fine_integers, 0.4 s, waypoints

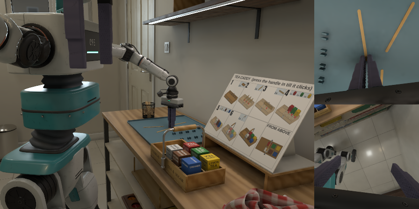R 288 -359 417, 0 0 -100, 0 -100 0, 128. L 385 540 16, 0 0 -100, -77 64 0, 6. Base. Camera 454 -798 432, -11 97 -21, 99 11 1
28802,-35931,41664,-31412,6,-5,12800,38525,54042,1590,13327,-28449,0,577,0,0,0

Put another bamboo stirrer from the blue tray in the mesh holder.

28839,-35920,41706,-31414,5,-2,12800,38462,54153,4878,13343,-28446,17,0,-1,4,2
